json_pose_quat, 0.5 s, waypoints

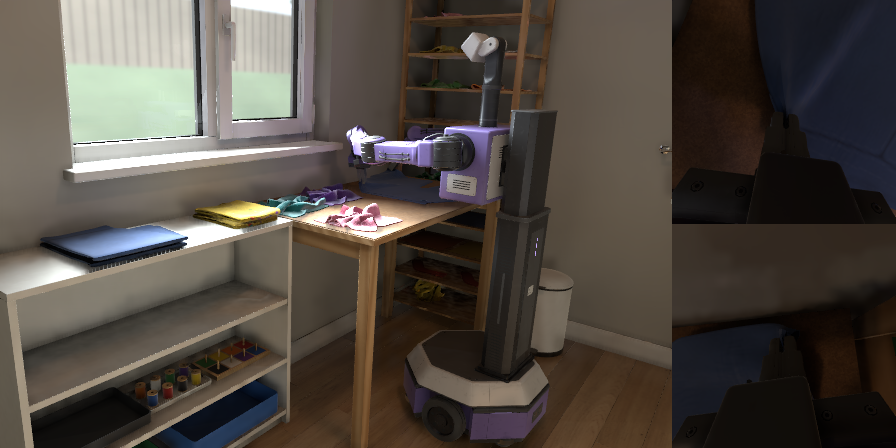R 747 -458 830, 57 5 -82, 10 -99 1, 3. L 631 -61 828, 10 -36 -93, -95 -32 3, 4. Base. Camera -780 1818 1243, 62 -75 -25, -76 -64 3
{"right": {"position": [0.747, -0.458, 0.830], "rotation": [0.010, -0.953, -0.050, -0.299], "gripper": 0.003}, "left": {"position": [0.631, -0.061, 0.828], "rotation": [0.121, 0.800, -0.569, 0.147], "gripper": 0.004}, "base": [0.000, 0.000, 0.000]}

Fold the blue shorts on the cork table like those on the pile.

{"right": {"position": [0.716, -0.465, 0.876], "rotation": [-0.051, -0.952, -0.165, -0.254], "gripper": 0.006}, "left": {"position": [0.602, -0.058, 0.866], "rotation": [0.077, 0.780, -0.606, 0.139], "gripper": 0.000}}
